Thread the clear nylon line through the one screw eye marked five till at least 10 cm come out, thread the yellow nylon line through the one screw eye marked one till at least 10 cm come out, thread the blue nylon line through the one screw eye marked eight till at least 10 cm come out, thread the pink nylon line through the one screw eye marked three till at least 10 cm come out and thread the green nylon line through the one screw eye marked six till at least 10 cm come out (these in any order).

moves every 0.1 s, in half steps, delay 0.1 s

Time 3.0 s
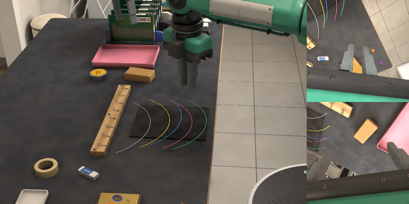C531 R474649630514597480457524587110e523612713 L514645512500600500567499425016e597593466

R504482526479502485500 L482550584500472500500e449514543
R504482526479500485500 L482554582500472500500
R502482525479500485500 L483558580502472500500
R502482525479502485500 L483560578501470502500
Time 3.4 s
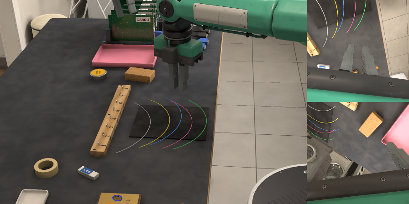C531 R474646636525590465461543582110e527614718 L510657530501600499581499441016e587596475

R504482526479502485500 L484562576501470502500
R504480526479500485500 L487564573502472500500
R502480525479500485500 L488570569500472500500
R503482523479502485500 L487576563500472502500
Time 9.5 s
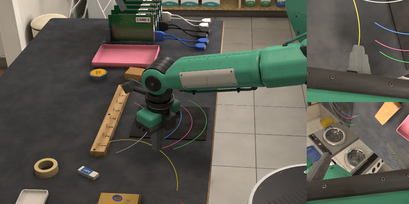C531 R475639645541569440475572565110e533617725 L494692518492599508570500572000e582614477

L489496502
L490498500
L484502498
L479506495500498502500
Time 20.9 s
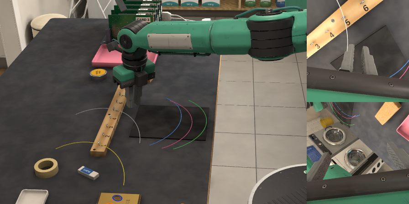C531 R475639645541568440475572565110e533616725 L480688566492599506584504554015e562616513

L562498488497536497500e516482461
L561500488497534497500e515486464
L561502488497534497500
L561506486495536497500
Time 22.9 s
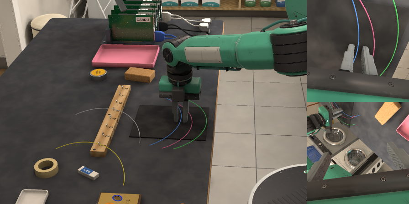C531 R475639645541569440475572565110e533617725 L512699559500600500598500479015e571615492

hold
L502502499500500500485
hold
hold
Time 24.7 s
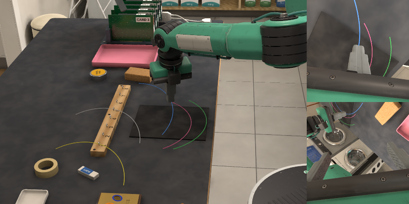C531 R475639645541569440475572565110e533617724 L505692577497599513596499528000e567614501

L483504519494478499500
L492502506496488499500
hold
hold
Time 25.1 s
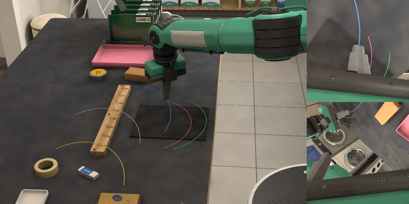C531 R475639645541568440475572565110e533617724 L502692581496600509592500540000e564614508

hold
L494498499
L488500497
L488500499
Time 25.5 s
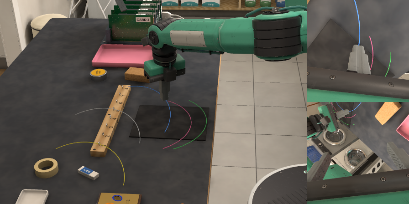C531 R475639645541569440475572565110e533617724 L501692581496599509592500540000e564614508

L490498500
L490496500
L490498500
L490498500
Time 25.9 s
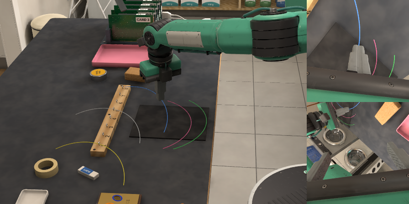C531 R475639645541569440475572565110e533617724 L498692581496599509592500540000e563615510

L489498502500498500500
L489502510500494502500
L490506518501488504500
L484506523501484504500
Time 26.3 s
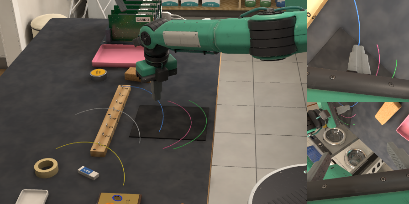C531 R475639645541569440475572565110e533617724 L495693582495599509590500543000e563616513

L477506525502482507500
L475508529504480509500
L470508530505478512500
L468504531505478512500
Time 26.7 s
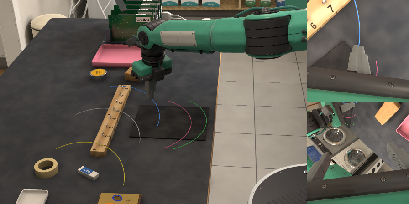C531 R475639645541569440475572565110e533617724 L490695588489599510583503556000e561617518

L468498529507478514500
L466496529508480516500
L466496529508480516500
L464492530510478519500
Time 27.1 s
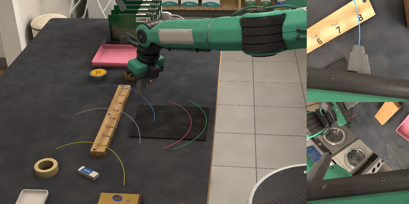C531 R475639645541569440475572565110e533617724 L482696595477596513573508568000e560619524

L466488529512480519500
L474490523510484517500
L482494514507488512500
L490496506
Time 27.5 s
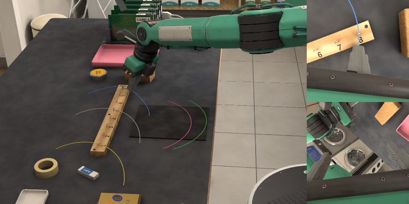C531 R475639645541569440475572565110e533617724 L475694601463592516561511578000e559619528

hold
hold
hold
L504496501500500502522
hold
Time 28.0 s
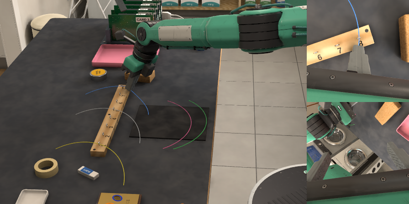C531 R475639645541569440475572565110e533617724 L474694601462591516560511579000e559619529

hold
hold
hold
hold
L511486490499508498493
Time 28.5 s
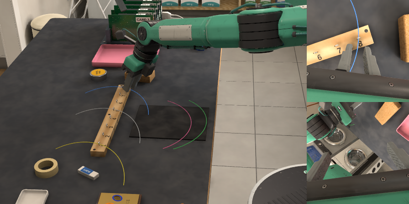C531 R475639645541569440475572565110e533617724 L474694602462591516560512579022e559619529

L521474482495516495500
L534472469491524494500
L547476458490530491500
L556482447490532491500
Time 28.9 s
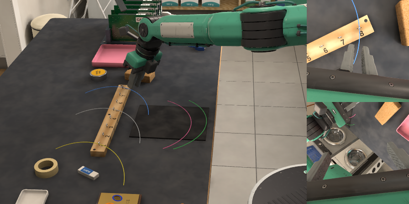C531 R475639645541568440475572565110e533617724 L479690597467593516571513570015e560616524

L559488444490532491500
L561492443488532491500
L563496443488532489500
L563498441488530489500
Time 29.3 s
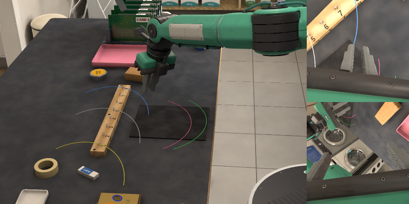C531 R475639645541568440475572565110e533617724 L491688585477596515586513550015e564612510

L563502441488530491500e522486450
L563504441488532491500e521486456
L563506441488532489500
L561510441488532489500
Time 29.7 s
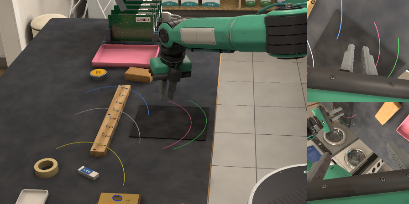C531 R475639645541568440475572565110e533617725 L504688572487599511596510527015e568608499

L559512442490532491500
L556516446488532491500
L551520450488530489500
L539522464490526491500
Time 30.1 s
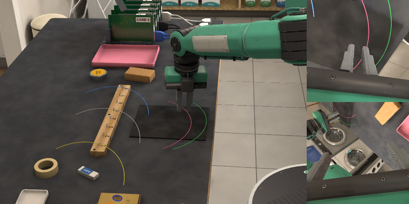C531 R475639645541569440475572565110e533617725 L516692560495600504600505503015e574607489

L526522477493520494500
L513514489497512497500
L505504497499504498500
hold
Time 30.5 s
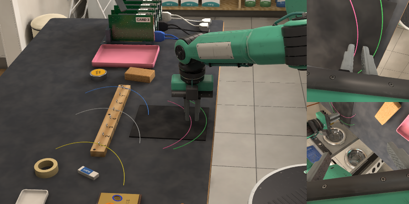C531 R475639645541568440475572565110e533617725 L520696555499600500600501490015e575609486

hold
L500508500
L500518500
L500518500
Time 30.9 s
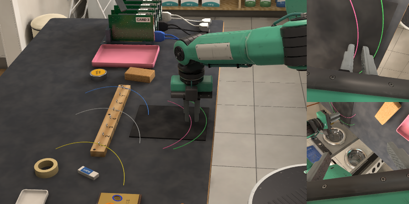C531 R475639645541569440475572565110e533617724 L520697556500600500600500490015e575609487

L502512500
L502506499500502502500
L502502499500502502485
L502502499500500500500
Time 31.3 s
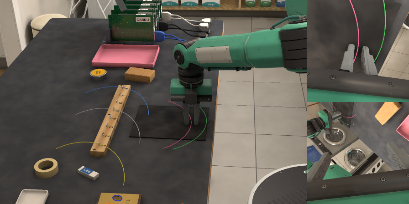C531 R475639645541569440475572565110e533617724 L520699556499600500599501490015e574611487

hold
hold
hold
hold
L496486491510498500500
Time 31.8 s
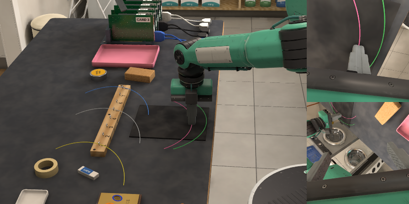C531 R475639645541569440475572565110e533617724 L520699556500600500599500490000e574611488

L488472481518496500500
L478466464516486500500
L467468449510476500500e518492477
L457476438508472502500
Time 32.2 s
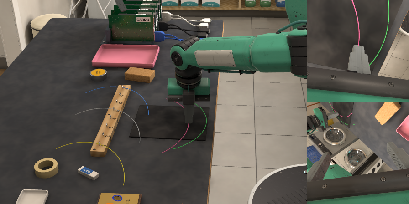C531 R475639645541569440475572565110e533617724 L517695552500600509600500495000e578612482

L450484433508472502500
L449494430506472499500
L448498432502472500500
L449500438498472501500
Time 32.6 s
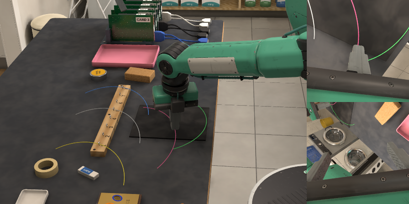C531 R475639645541569440475572565110e533617725 L506691538498599514599500516000e581612478

L449502447496474499500
L457504463496478499500
L466504478494482499500
L482500490496490501500
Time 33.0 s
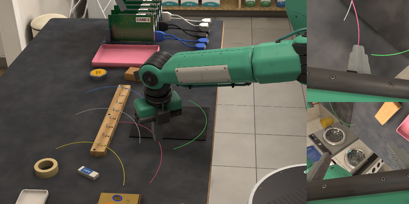C531 R475639645541569440475572565110e533617725 L495692527496599512594499535000e579614481

L497498497
hold
hold
L494500507
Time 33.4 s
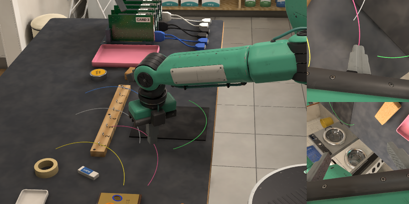C531 R475639645541569440475572565110e533617725 L492692526495599510592500539000e577615482

L489500514498500500500
L489500512
L491498504
L492498500
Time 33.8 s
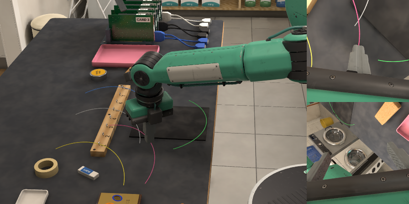C531 R475639645541568440475572565110e533617725 L490693528496599509592500539000e575615485

L489498504500498500500
L487500511500492500500
L485502519500484500500
L478504524500480500500
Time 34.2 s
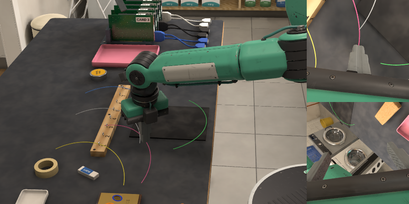C531 R475639645541569440475572565110e533617725 L487693529496599509591500541000e573616488

L471504526500480500500
L466502529500478502500
L463502532500476502500
L461500534500474502500
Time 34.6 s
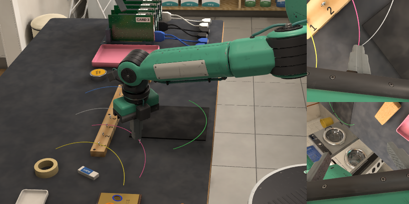C531 R475639645541569440475572565110e533617725 L480694535494599508584500555000e569618497

L459500533501474502500
L458500531501474502500
L460500530500476500500
L469496526500480500500
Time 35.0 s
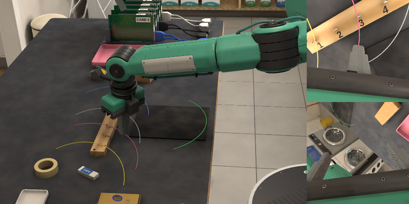C531 R475639645541569440475572565110e533617725 L471695542492599508571500570000e563621511

L479496520500486502500
L490496508500492502500
hold
hold
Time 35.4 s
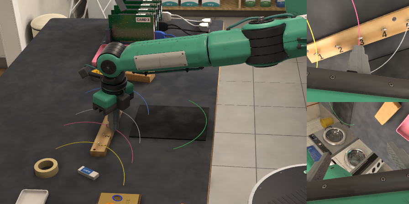C531 R475639645541569440475572565110e533617725 L465694547492599507563500578000e560624523

hold
hold
hold
L506496501
hold
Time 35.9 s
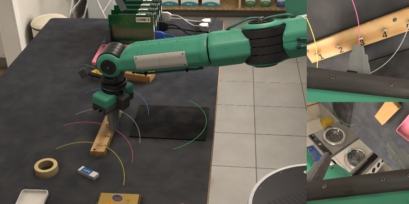C531 R475639645541569440475572565110e533617725 L465694547491599507563500578000e560624523

L506498499
hold
hold
hold
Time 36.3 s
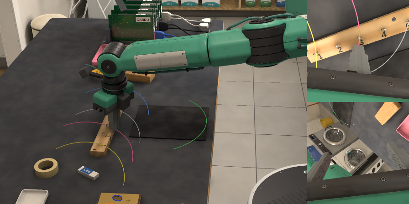C531 R475639645541569440475572565110e533617725 L465694547491599507563500578000e560624522

L504496499500500500522
hold
hold
hold
hold
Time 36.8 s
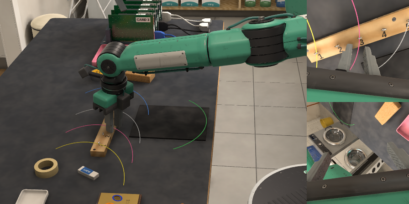C531 R475639645541569440475572565110e533617725 L465694547491599507563500578022e560624522

hold
L516484502498510501493
L528472503498520501500
L547470501498528500500
L565476505499534498500
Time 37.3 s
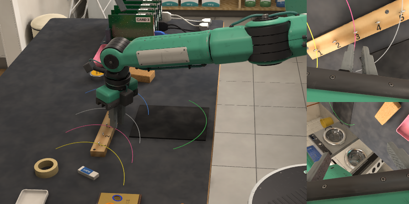C531 R475639645541568440475572565110e533617725 L469691547492599506570502571015e561621517

L576482508497536497500e525462436
L582486509496536499500e525464440
L586492508497536497500e525470446
L586494508499536498500e524482450
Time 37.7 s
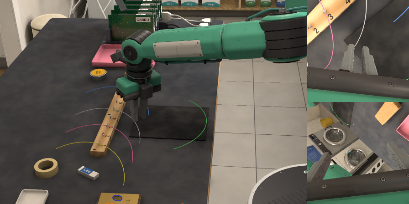C531 R475639645541568440475572565110e533617725 L485688548494600505587503550015e567612502

L586498508499538498500e525484455
L584502508497538497500
L584502510497536497500
L586506510497536497500
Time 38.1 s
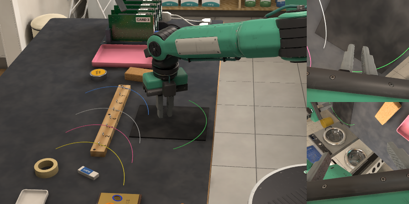C531 R475639645541568440475572565110e533617725 L503688550496600504597503524015e573606491

L584510508497536497500
L583512505497536497500
L577516506497536497500
L568520506497536497500
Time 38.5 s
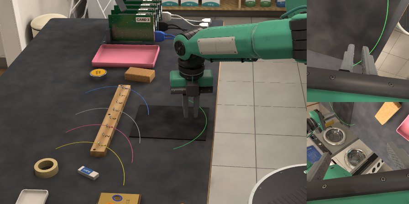C531 R475639645541568440475572565110e533617725 L521690551498600502600502497015e578604483

L552522506499530498500
L532522504498524500500
L516514500
L508504500500504500500
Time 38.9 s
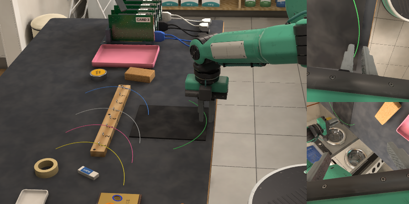C531 R475639645541569440475572565110e533617724 L530695552499600500597501476015e580606481

hold
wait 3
L500498500
L498500500
hold
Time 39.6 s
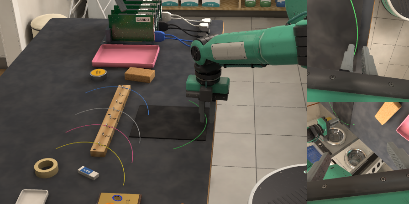C531 R475639645541569440475572565110e533617724 L530695552499600500597501476015e580606481

hold
hold
L502508500
L501516502
L501518502
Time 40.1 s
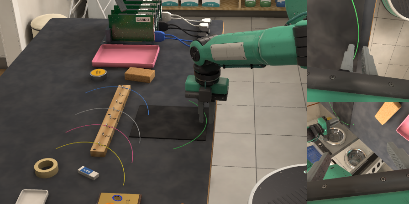C531 R475639645541569440475572565110e533617725 L530696552499600500597501476015e579607481

L502512500
L502506499500500500500
L502502499500500500485
hold
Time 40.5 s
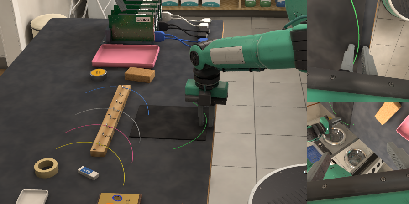C531 R475639645541569440475572565110e533617724 L530699553499600500597501476015e579608482

hold
hold
hold
hold
L494488499509498498500
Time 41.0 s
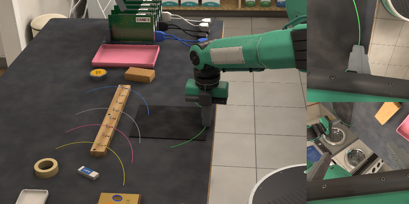C531 R475639645541569440475572565110e533617724 L530699553500600500597500476000e579608482

L486474499517494496500
L471466501517484498500e506498493
L456468504510474500500e494494509
L441474506508468500500
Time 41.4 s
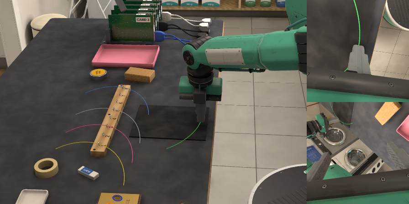C531 R475639645541569440475572565110e533617724 L525694553502600510599500484000e580609479

L433484507508466500500
L429492506506468501500
L429496506502468500500
L433500507498468500500
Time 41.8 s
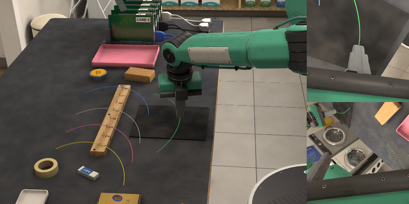C531 R475639645541569440475572565110e533617725 L510691555499599514600500509000e576610484

L439504506496468501500
L452504505494472501500
L467504502496480499500
L484500500498490501500
